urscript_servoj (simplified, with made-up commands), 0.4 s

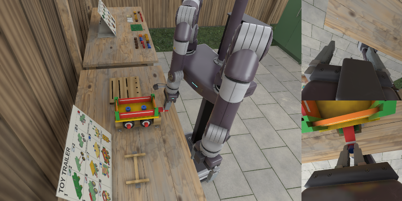R joints -49 -4 92 83 -49 9 -68, 238 -26 878, 12 -4 -99, -26 -97 0, 16. L joints 41 40 -2 125 -1 16 -40, 319 412 981, 0 0 -100, 1 -100 0, 94. Torso joints 808. Base. Camera 673 668 1693, -31 -65 -69, -91 41 3
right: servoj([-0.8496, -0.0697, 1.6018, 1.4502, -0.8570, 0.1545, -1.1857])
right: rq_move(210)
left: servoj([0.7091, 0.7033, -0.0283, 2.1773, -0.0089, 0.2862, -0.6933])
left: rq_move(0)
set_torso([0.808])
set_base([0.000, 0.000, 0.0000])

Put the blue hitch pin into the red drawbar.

right: servoj([-0.8479, -0.0623, 1.6061, 1.4407, -0.8591, 0.1534, -1.1855])
right: rq_move(156)
left: servoj([0.7093, 0.7044, -0.0280, 2.1769, -0.0088, 0.2853, -0.6935])
set_base([0.000, 0.000, 0.0001])
